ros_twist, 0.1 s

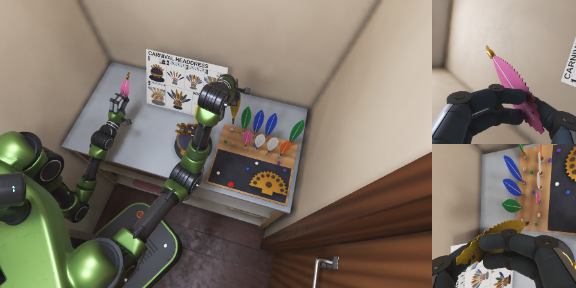R 773 -58 1189, 44 -3 -90, -74 -58 -35, 0, tips 0 -23 145, 12 -15 121, -12 -15 120. L 484 370 1066, 66 24 71, 66 24 -71, 0, tips 0 22 146, 12 13 123, -12 14 121. Base. Camera 314 -428 2022, 29 30 -91, 73 -69 0

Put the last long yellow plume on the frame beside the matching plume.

right_twist: {linear: {x: -0.171, y: 0.207, z: 0.051}, angular: {x: -0.04, y: -0.23, z: -0.04}}
right_gripper: {position: 0.000}
right_thumb: {thumb_x: 0.000, thumb_y: 0.000, thumb_z: 0.000}
right_index: {index_x: 0.000, index_y: 0.000, index_z: 0.000}
right_middle: {middle_x: 0.000, middle_y: 0.000, middle_z: 0.000}
left_twist: {linear: {x: 0.000, y: 0.000, z: 0.000}, angular: {x: 0.00, y: 0.00, z: 0.00}}
left_gripper: {position: 0.000}
left_thumb: {thumb_x: 0.000, thumb_y: 0.000, thumb_z: 0.000}
left_index: {index_x: 0.000, index_y: 0.000, index_z: 0.000}
left_middle: {middle_x: 0.000, middle_y: 0.000, middle_z: 0.000}
cmd_vel: {linear: {x: 0.000, y: 0.000}, angular: {z: 0.00}}
